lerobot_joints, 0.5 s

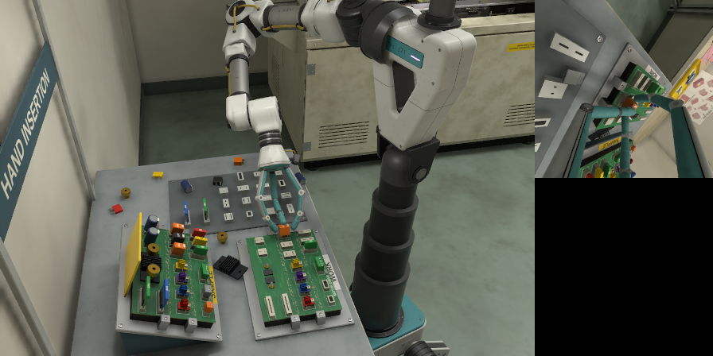R joints 63 68 -100 128 -108 26 161, 330 -32 50, 19 69 -70, 16 68 71, 35, tips 0 18 186, 22 17 200, -21 15 200. Torso joints 429. Base. Camera 757 748 892, -35 -71 -61, -89 45 -1
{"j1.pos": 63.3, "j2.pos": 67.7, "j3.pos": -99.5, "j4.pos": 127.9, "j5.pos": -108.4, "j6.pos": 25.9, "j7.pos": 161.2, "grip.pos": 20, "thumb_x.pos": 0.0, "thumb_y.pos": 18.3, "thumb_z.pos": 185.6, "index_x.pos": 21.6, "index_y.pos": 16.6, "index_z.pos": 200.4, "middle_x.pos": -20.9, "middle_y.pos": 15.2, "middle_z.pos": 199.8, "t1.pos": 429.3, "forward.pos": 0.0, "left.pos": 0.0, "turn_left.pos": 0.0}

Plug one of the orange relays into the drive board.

{"j1.pos": 63.5, "j2.pos": 67.4, "j3.pos": -99.1, "j4.pos": 128.2, "j5.pos": -108.9, "j6.pos": 27.0, "j7.pos": 162.3, "grip.pos": 19, "thumb_x.pos": 0.0, "thumb_y.pos": 17.0, "thumb_z.pos": 188.7, "index_x.pos": 21.5, "index_y.pos": 16.4, "index_z.pos": 200.4, "middle_x.pos": -21.3, "middle_y.pos": 15.6, "middle_z.pos": 199.9, "t1.pos": 429.1, "forward.pos": -0.1, "left.pos": 0.0, "turn_left.pos": 0.0}
